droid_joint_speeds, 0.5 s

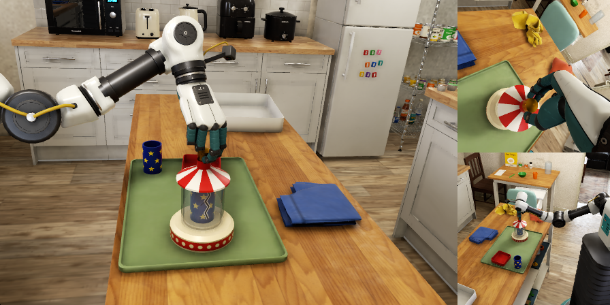R joints 46 23 70 -12 -112 74, 520 -487 206, 2 17 -99, -8 -98 -17, 24, tips 14 26 125, 24 65 125, 6 64 126, -10 41 66, -21 39 60. Torso joints 416. Base. Camera 83 -1068 535, 59 69 -41, 77 -63 6

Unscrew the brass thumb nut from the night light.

[-0.32, 0.32, 0.51, 0.86, 0.40, -1.36, 0.93, 0.001, 0.024, -0.007, -0.001, -0.014, -0.004, 0.000, -0.005, -0.004, 0.000, 0.000, -0.008, 0.002, 0.000, -0.007, 0.000, 0.000, 0.000, 0.000]
